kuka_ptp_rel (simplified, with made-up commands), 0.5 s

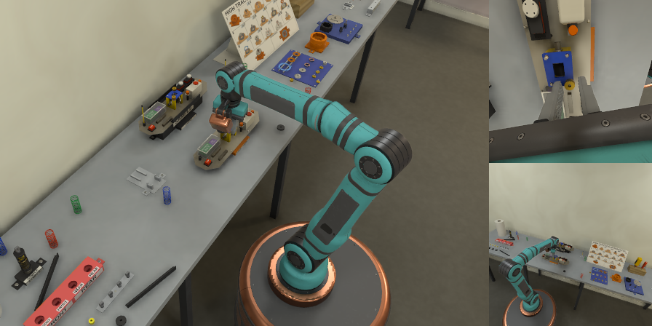R joints 33 -18 118 0 80 -111, 406 -225 945, 0 0 -100, -98 20 0, 24. Camera 201 1031 2125, 8 -68 -73, -98 -17 6

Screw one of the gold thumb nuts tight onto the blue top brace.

PTP_REL {A1 0.26, A2 -0.01, A3 0.01, A4 0.30, A5 -0.11, A6 -42.14}
